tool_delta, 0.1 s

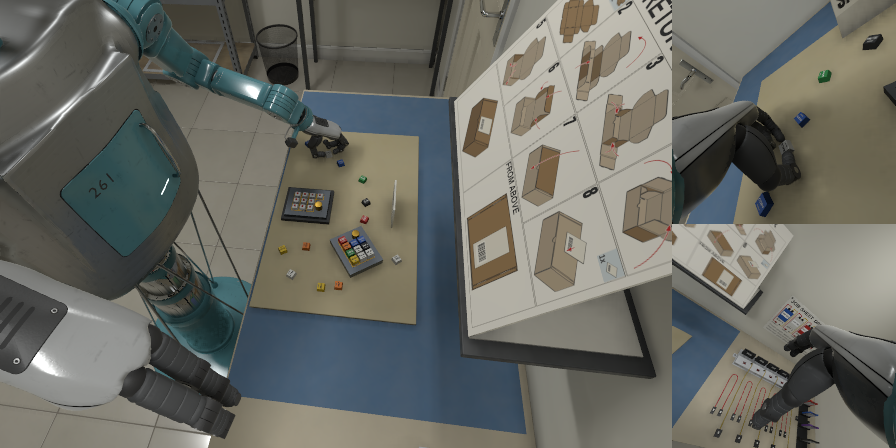R -142 289 69, 0 100 0, 95 0 -32, 96, tips 15 -12 123, 21 106 124, 4 106 125. L -46 812 783, 0 100 0, -96 0 -29, 10, tips 18 -30 106, 17 -65 108, 7 -43 74. Base. Camera 818, -3 83 56, 100 3 0

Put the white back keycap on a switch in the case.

R500500500 L500500500500500500495t500495500i501505500m500500499
